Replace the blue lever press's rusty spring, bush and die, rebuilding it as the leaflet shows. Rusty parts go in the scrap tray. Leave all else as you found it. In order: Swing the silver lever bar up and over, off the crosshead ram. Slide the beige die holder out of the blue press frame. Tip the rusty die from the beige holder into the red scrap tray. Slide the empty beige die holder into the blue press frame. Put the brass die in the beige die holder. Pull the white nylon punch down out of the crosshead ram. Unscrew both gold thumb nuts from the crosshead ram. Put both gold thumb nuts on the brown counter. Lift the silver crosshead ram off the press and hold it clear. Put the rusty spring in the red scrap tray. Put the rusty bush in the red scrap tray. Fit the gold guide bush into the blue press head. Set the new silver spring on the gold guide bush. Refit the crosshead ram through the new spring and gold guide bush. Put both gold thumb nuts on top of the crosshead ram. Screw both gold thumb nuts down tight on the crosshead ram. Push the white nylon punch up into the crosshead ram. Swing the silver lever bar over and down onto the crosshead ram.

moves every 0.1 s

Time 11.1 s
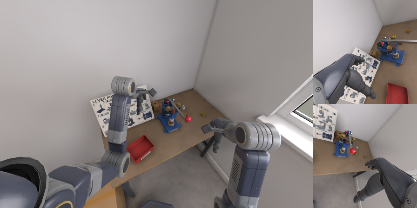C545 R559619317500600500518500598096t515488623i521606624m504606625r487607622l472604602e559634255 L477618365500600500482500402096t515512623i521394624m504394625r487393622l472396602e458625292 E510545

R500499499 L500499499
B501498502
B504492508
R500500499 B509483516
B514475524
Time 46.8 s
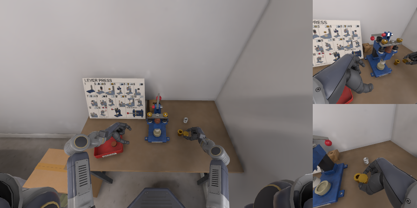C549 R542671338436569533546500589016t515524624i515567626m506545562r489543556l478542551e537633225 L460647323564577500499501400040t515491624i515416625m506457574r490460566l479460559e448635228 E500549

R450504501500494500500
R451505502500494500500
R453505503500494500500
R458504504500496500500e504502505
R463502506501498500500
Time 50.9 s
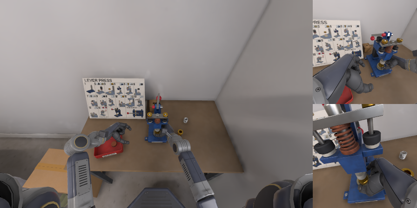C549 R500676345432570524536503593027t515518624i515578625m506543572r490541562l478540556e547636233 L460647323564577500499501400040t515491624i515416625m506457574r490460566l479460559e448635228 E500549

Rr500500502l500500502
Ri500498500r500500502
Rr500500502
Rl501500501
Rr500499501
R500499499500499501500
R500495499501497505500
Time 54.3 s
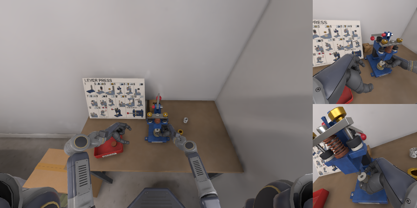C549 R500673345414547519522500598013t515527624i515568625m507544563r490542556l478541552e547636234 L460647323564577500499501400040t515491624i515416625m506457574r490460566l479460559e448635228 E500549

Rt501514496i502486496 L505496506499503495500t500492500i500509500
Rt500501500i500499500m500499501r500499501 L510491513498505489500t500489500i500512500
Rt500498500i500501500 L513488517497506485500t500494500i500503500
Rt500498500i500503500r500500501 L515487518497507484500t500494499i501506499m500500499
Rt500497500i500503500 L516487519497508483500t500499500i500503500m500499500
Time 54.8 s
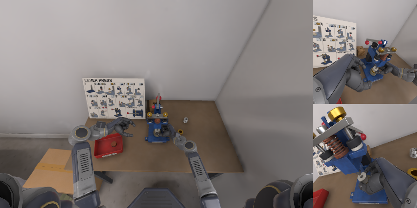C549 R500673345414547519522500598017t515525624i514570625m507543564r490541557l478541552e547636233 L466642330578562491490498401026t515482624i515424625m506457574r490460566l479460559e447637240 E500549

Rt500494500i500505500m500500503r500500502l500499502 L517487519497508483500t500497500i500503500
Rm500500506l501498503 L517486519497507483500t500493499i500507499r500500499l500500499
R501499499i500502500m500500506r500499506l501498505 L517487519497507483500t500498500i499500500m500500501r500500501l500501500
R508498496t500499500m500500506r500499504 L517487519497507483500t500493499i500507499m500500499r500500499
R518496492m500500505l500500503 L517487519497507483500t500503501i500497501m500500501r500500501
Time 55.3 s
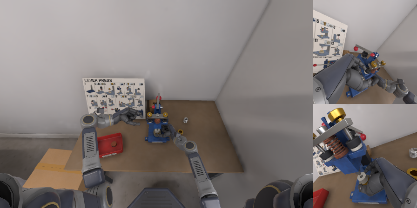C549 R502673344414547519522500598025t515519624i514574625m507543570r490540562l479539556e546636233 L476634340591533476475498403018t515476624i515430625m506456574r490460566l478461559e446636256 E500549

R526491489500501501500r500500502l500500503 L519488518497507483500
R531484489501501503500l500500502 L520491515497506485500m500500501
R527472492502503506500r500500502l500500502 L519498506498503491500
R520460497504506509500r500500502 L517503498499501497500
R513453499504507511500 L510503496
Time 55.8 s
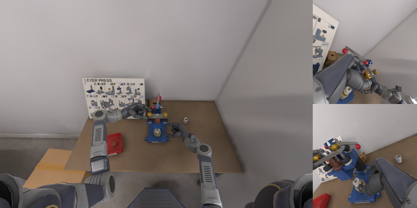C549 R515661341412539526528499596025t515519624i514574625m507543574r490540565l478539560e539634226 L486631346593512466466500406022t515479625i515428626m506456575r490460566l478461559e447634264 E500549

R508451500504507512500
R503451500504507513500e488496492 L500500499
R497452500504507512500
R493457502504507511500
R490466502504506509500
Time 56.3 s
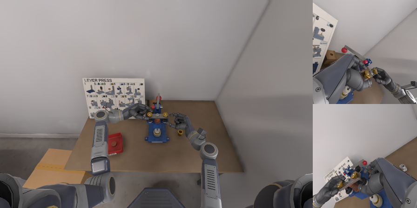C549 R516634342410517540540500591025t515519624i514574625m507543574r490540566l478539560e534632222 L487631346593512466466500406022t515479625i515428626m506456575r490460566l478461559e447634264 E500549

R487484504
R486499505501501502500
R491503503
hold
R500500499
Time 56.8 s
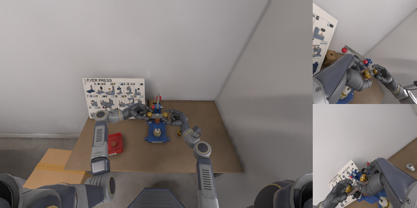C549 R511631344410512543543500590025t515519624i514574625m507543574r490540566l478539560e534632221 L487631346593512466466500406022t515479625i515428626m506456575r490460566l478461559e447634264 E500549

hold
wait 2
Rt500508500i500492500 Lt500490500i500509500
R501499499t500512500i501488500 L500499498501499499500t500486500i500513500
Rt500512500i501488500 Lt500492500i500508500
Rt500502500i500497500 Lt501487496i502512496m500500498r500500499l501499499
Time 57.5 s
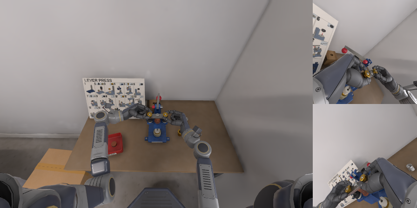C549 R511631344410512543543500590012t515528625i515566626m507543574r490540566l478539560e534632221 L487631346594512467467501406012t515472625i515434627m506456575r490460566l478461559e447634263 E500549

Rt501510496i502488496m500500499r500500499l501500499 Lt503472488i505528487m500500497r500500497l501499498
Rt503526489i505473488m500500497r500500497l501500497 Lt505459478i508540477m500500497l501500497
Rt506540480i508461479 Lt505459479i507540478m500500497r500500497l500500497
Rt505539481m500500497r500500497l501500497 Lt505459479i506540477m500500497r500500497
Rt505540480i506461479m500500497r500500497l501500497 Lm500500497r500500497l501500498
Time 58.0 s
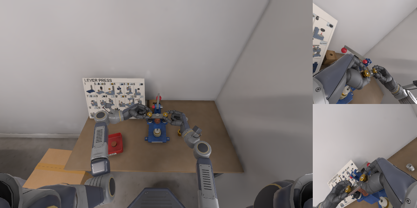C549 R511631344411512543543500590009t515530624i515564625m507543570r490540562l479539556e534632221 L487631345594512467466500406009t515469624i515435625m506456570r490460562l479461556e447634263 E500549

Rm500500497r500500497 Lm500500497r500500497l501499498
Rm500500497r500500497l500500498
Rm500500497r500500497l500500498 Li508541477m500500497r500500497l500500498
hold
Rm500500497r499501498l500501498 Li508540478m500500497r499499498l500500498
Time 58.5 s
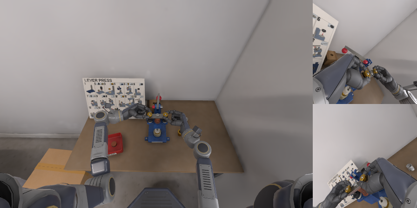C549 R511631344411512543544500590009t515530624i516564625m507543566r491540558l479539553e534632221 L487631346594512467467501406008t515469624i515436625m507456565r491460558l479460553e447634263 E500549

hold
hold
Rm500501499r500502499l500501499 Lm500499498r500499499l500499499
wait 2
R500499499500494500500 L502500497500496500500r500499499l500499500
R499499500500489500500 L502500496500490500500
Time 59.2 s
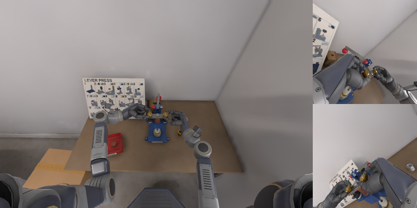C549 R511631344409512541541500591009t515530624i516564625m507544563r490542556l478541551e535632222 L486631346595512470470501405008t515469624i515436625m507455562r490458556l478459551e447635261 E500549

R499499501500487500500 L502500495500488500500
R499499501500487500500 L503500496500488500500
R497499500500491500500 L503500497500493500500
hold
R496500499
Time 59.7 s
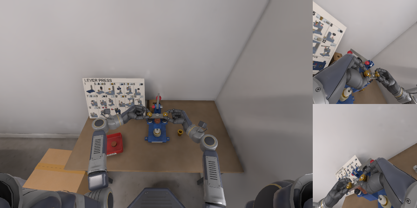C549 R511631345404512526526500597008t515531623i516564625m507544563r490542556l478541551e541635230 L486631345598512485485501401007t514468623i515436625m507455562r490458556l478458551e447636252 E500549

hold
R496499499500498501500 L504500498500499500500
R495499500500494501500 L505500498500494500500t507462480r500499500
R495500501500489500500 L506500497500490500500
R495500501500486500500 L506500496500488500500
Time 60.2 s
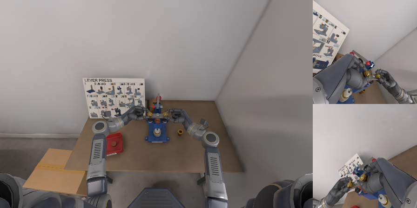C549 R511631345402512516516500599009t515531623i516565625m507544563r490542556l478541551e545636233 L486631345599512495495500400007t514468623i515436625m507455562r490457556l478458551e447637248 E500549

R495500501500486500500 L506500497500488500500
L509500497500493500500t506464482i507532483
Lt504469486i505527486m500500501
R497500498500498500500 Lt503475490i504521490m500500502
Lt503480493i503517493r500501501l501501501
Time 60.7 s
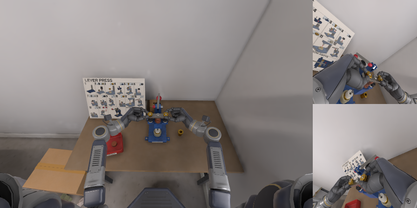C549 R511631345401512507507500600008t515531623i516564625m507544563r490542556l478541551e550637239 L485631346599512505505500400002t515466622i517442623m507455563r490457556l478458551e447637240 E500549

Lt503485496i502512496m500501503r500501502l501501502
Lt502490497i501507498m500501503r500501503
R497500499500494501500 Lt501495499i500501500m500501503r500501503l500501502
R498500500500489501500 Lt501497500i499500500m500500503r500501503l500501503
R498500500500486500500 L511500498i500501500m500500503
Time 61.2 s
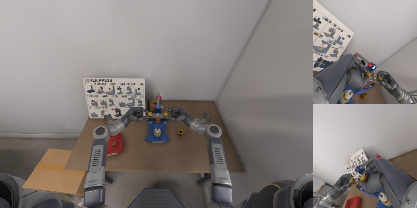C549 R511631345401512497497500600009t515531623i516564625m507544563r490542556l478541551e554637243 L485631346599512505505500400005t514469624i516440624m507456568r490459561l479460555e447637241 E500549

R498500500500487500500
R498500499500491500500 Lm500500502r500500502l500500501
hold
hold
R499500498500493500500
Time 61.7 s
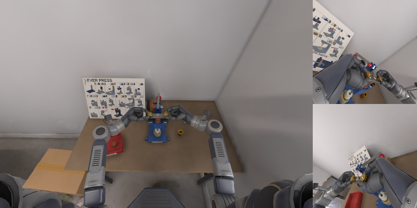C549 R511631345401512488488500599009t515530623i516564625m507544563r490542556l478541551e559636248 L485631345599512505505500400006t514470624i516440624m507457570r490459563l478460556e447637240 E500549

R499500499500488500500
R498500500500486500500
R499500499500486500500
R499500499500491500500
hold
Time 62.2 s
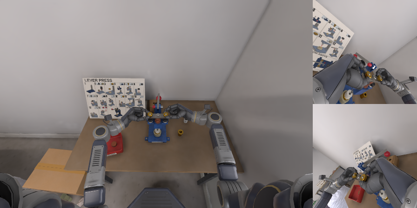C549 R511631345405512470470500595009t515530623i516564625m507544563r490542556l478541551e566634258 L485631345599512505505500400006t514470624i516440624m507457570r490459563l478460556e447637240 E500549

hold
Rt504530487i505470486r500501499l500501500 Lt501495499i500502500
Rt501511497i501489497r500501500l500501500 Lt500499500i500501500
R499500497t500499500i500501500r500499500l500499500 Lt500501500i500499500
Rt500498500i500502500r500499500l500499500 Lt500502500i500498500
Rt500497500i500503500 Lt500503500i500497500
Rt500496500i500503500 Lt501503500i500497500
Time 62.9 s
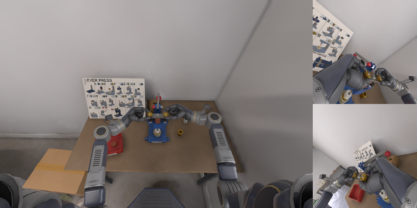C549 R510631345406512469469500595013t515528624i515568625m507544563r490542556l478541551e565634259 L487631345599512504504500400012t513474624i515435625m507456570r490459563l478460556e446637240 E500549

Rt500492500i500507500m500499505r500499502l500500503 Lt501506500i500493500m500500502r500500501l500500501
Rt500494500i500507500m500499507r500499506l501499503 Li500492500r500500502l500500502
Ri500503500m500499507r500499505l501499506 Lm499500502
Rt500499501i500499501m499500506l501500503 Lt501501500i500498500m499500502r500500502
Rr500501504l500500503 Lm500500502r500501501l501500501
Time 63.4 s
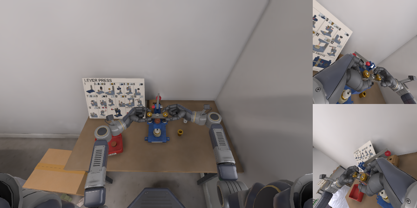C549 R510631345406512469469500595023t515521624i515574625m507543571r490540561l479540556e565634259 L487631345599512504504500400022t514479624i515427625m506457572r490459565l478460558e446637240 E500549

Ri500499500 Lr500501501
Rm500501501r500500502l500500502 L500499499500501500500m500500501
R500499498500506500500r500500502 L500499500500506500500l500501501
R500499497500512500500m500500501r500499501l500500501 L499500502500513500500
R501500496500516500500 L499499503500517500500
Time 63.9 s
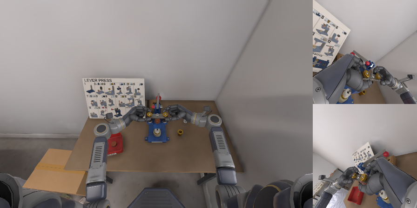C549 R510631345403512478477500597023t515521625i516573625m506544574r490541565l478540559e562635254 L487631345599512495495500400022t515479624i515427625m506457574r490460566l479461559e447637246 E500549

R500500496500517500500 L499499503500518500500
R500499496500518500500l501499501 L500499502500518500500
R500499495500518500500 L500499501500516500500
R500499495500518500500 L500499500500509500500
R500499496500518500500 L500500499500503500500
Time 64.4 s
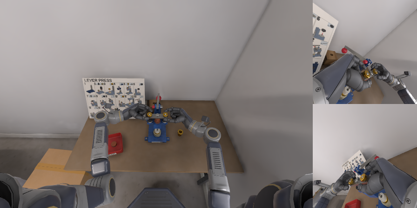C549 R511631344401512511511501599023t515521625i516573625m506543574r490540566l479539560e548637236 L487631345594511467467500406022t515479624i515427625m506457574r490460566l479461560e447634262 E500549

R500499496501518500500e472494472
R500500495501517500500 L500499499
R499500496500516501500
R499500497500514500500
R500499498500509500500
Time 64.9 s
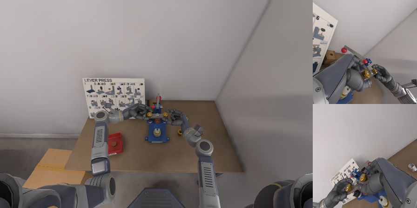C549 R511631344409512540541500591023t515521625i516573625m506543574r491540566l479539560e535632223 L487631345594511467466500406022t515479624i515427625m506457574r490460566l479461560e447634263 E500549

hold
R500500499
hold
hold
hold
Rt500509500i500492500 L500499499501500501500t500492500i500507500
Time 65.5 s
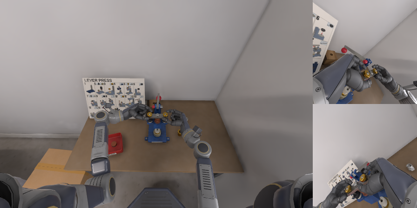C549 R511631344411512543543500590023t515521625i516573625m506543574r491540566l479539560e534632222 L487631346594511467467500406022t515479624i515427625m506457574r490460566l479461560e447634263 E500549

R499500499t500513500i500489500 Lt500488500i500510500
Rt500512500i500488500 Lt500489500i500510500
Rt500505499i500496499 Lt500499500i500503500
Rt502519493i503481493m500500498r500500498l500500498 Lt501486495i502514495m500500499r500500499l500500499
Rt504534483i506466483m500500497r500500497l500500497 Lt504470487i505529487m500500497r500500497l501500497
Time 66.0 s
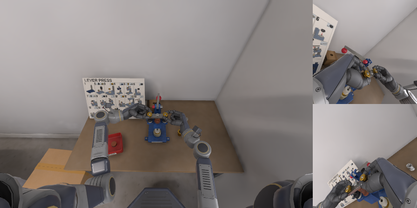C549 R511631344410512543543500590009t515530624i516565625m506543573r491540565l479539559e534632221 L487631346594513467467501406010t515471624i516435625m506457574r490460565l479461559e447634263 E500549

Rt505540478i507461478m500500497l501500497 Lt505460479i507538479
Rt505539479m500500497r500500497l501501497 Li507536481m500500497r500500497l501499497
Rt505540479i507460478m500500497r500500497 Lt505459479i507538480m500500497r500500497l501500497
Rm500500497l500500498 Lt505460480m500500497l500500498
Rm500500497r499500497l500500498 Lt505461480i507538480m500500497r500500497l500500498
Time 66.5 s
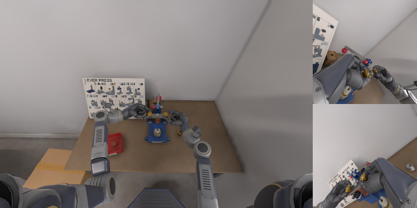C549 R511631344411512543543500590008t515531624i516565625m506543568r491540560l479540555e534632221 L487631346594512467467500406008t515469624i516436624m506456569r491460561l479461555e447634263 E500549

hold
R501499499501499500500m500500497r500501497l500501498 L502499498500500500500m500500497r499500497l500499498
R500499500501494500500 L502499497500495500500
R500499501500490500500m500500497l500501498 L502499496500490500500m500500497r500499498l500499498
R500499501500487500500 L502499496500488500500
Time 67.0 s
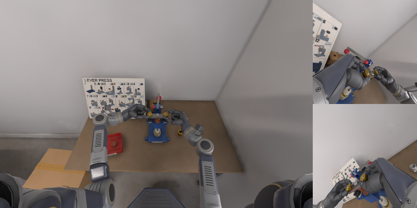C549 R511631344407512534534500594008t515531624i515565625m506544564r491541557l479541552e537633225 L486631345596513476476500403007t515468623i516436624m506456564r490460557l479460552e447635258 E500549

R500499501500487500500m500501498r499501499l500501499 L502499496500488500500
R500499500500492500500 Lm500499499r499498499l500499499
hold
Rm500501500r500502499 L503500498500499500500
hold
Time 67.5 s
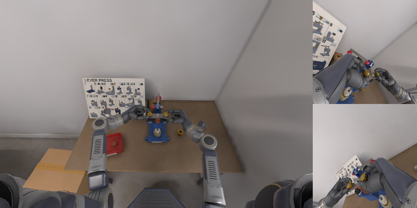C549 R511631345404512525526500597009t515531624i515565625m506545563r490543556l478542551e541635230 L486631345598513485485500401007t514468623i516435625m506455563r490458556l478458551e448636252 E500549

hold
R499499499500494500500 L504500498500495500500
R500499500500489500500 L505500497500489500500
R500500501500487500500 L506500496501487500500
R500500501500487500500 L506500496501488500500
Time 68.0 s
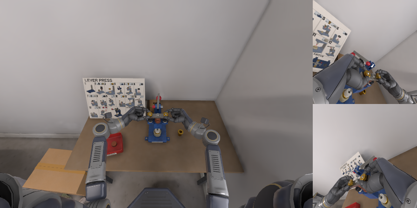C549 R511631345401512511511500599008t515532624i515565625m506545563r490543556l478542551e547636236 L486631345599513500500500400006t514467623i516435625m506455563r490458556l478458551e447637244 E500549

R500499500500492500500 L506500498500492500500t507464482i507540478r500499500
Lt506468484i506531483
R499500499500499501500 Lt505473488i505525488
Lt504478491i504521491m500500501l500500501
Lt504483494i503516494m500500502r500501501l501500502
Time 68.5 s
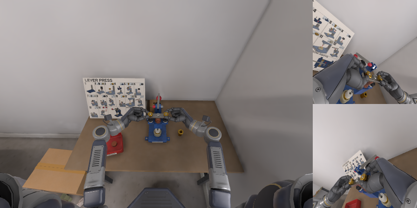C549 R512631345401512506507500600008t515532623i515565625m506545563r490543556l478542551e551637239 L485631345599512506506500400001t514465622i516441623m506456563r490457556l478458551e447637240 E500549

R499500499500499500500 Lt503488496i502511496m500500503r500501502l501501502
R500500500500494500500 Lt502493499i501505499m500500503r500501503l501501502
R500500501501489500500 Lt501499500i500500501m500500503r500501503l500501502
R500500501501487500500 Lm500501503r500501503l500501503
R500500501500488500500 Lt502498500i500501500m500501503
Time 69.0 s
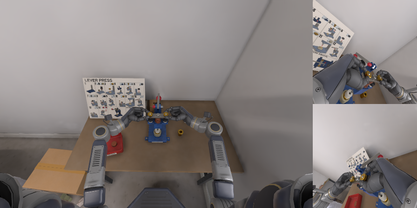C549 R512631345401512491491500600008t515532623i515565625m506545563r490543556l478542551e557637246 L486631345599513505505500400005t514468623i516438625m507457568r490459561l478460555e447637240 E500549

R500500500500493500500 Lm500500503r500500502l501500502
hold
hold
R500500500500494500500
R500500501500489500500
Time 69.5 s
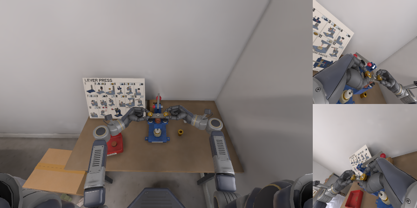C549 R512631345402512484484500599008t515532623i515565625m506545563r490543556l478542551e561636251 L486631345599512505505500400007t514469623i516438625m507456570r490459562l479460556e447637240 E500549

R500500501500487500500
R499500501500488500500
R499500500500492500500
hold
R500500499
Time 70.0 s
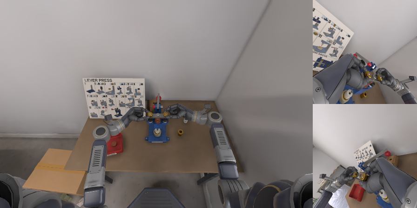C549 R511631345406512468468500595008t515532623i515565625m506545563r490543556l478542551e567633260 L486631345599513505505500400007t514469623i516438625m507456570r490459562l479460556e447637240 E500549

hold
Rt504531487i506467485 Lt501496499i500502499
Rt501511497i501488497 Lt500499500i500501500
Rt500499500i500501500 Lt500501500i500499500
Rt500499500i500502500 Lt500502500i500498500
Rt500498500i500503500 Lt500503500i500497500
Rt500497500i500504500 Lt500503500i500498500
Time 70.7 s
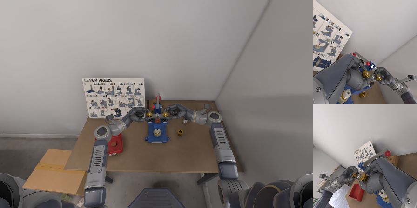C549 R511631345406512468468500595013t515528624i515569625m506545563r490543556l478542551e566633259 L487631345599513504504500400013t513473623i515433625m507456570r490459562l479460556e446637240 E500549

Rt500490500i500508500m500499505r500498504l500498504 Lt501506500i500494500m500500502r500500502l500500501
Rt500492500i500505500m500500506l500499503 Lt502506501i500493501l500500502
Rt500495500i500501500m500500506r500498507l501498506 Li500496501m500500502r500500502
Rm500500505r500500504 Li500499500m500500502
Rm500499505r500500504l501499504 Lr500501501l500501501
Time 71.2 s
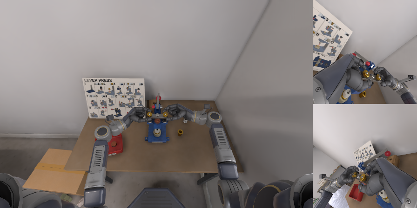C549 R511631345406512468468500595023t515520624i515573625m506544571r490541563l479539557e566634259 L487631345599513504504500400022t515479624i515427625m507456573r490459565l479460558e446637240 E500549

Rm500499504l500500502 Lr500501501
Rm500500502r500500502 L500499499500501500500r500501501
Rm500500501l500500501 L499499500500507500500
Rr500499501 L499500502500513500500
Rr500499501 L499500503500517500500
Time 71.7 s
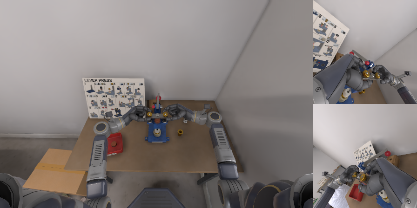C549 R511631345406512468468500595023t515520624i515573625m506544574r490541565l479539559e566634260 L487631345599513494494500400022t515479624i515427625m507456574r490460566l478461559e447637246 E500549

R500499499 L500499503500518500500
R502493499 L499499503500518500500
R503487500 L499499501500516500500
R504485500 L500499500501509501500
R504486500
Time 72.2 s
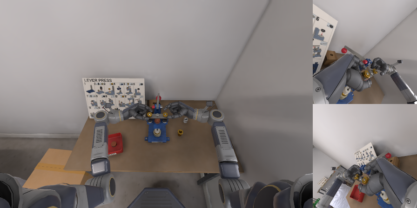C549 R512627345406512468468500595023t515520624i515573625m506544574r490540566l479539559e567633260 L487631345594513467467500406022t515479624i515427625m507456574r490460566l478461559e447634262 E500549

R502491499 L500499498500501500500
hold
R500499499
L500500500
Lt500495500i499503500
L500500499500499500500t500488500i500511500
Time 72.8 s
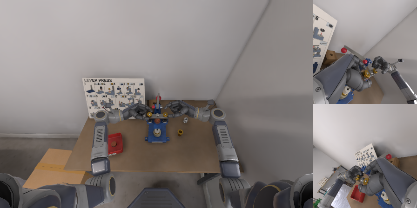C549 R513625346406512468468500595023t515520624i515573625m506544574r490540566l479539559e567633260 L487631345593513466466500406021t515478624i515428625m507456574r490460566l478461559e447634263 E500549

Lt500488500i500511500
L499499498t500495500i500506500
Lt502485495i503514495m500500499r500500499l501500499
Lt504470487i506530487m500500497r500500497l501499498
Lt506460479i508540478l501500497
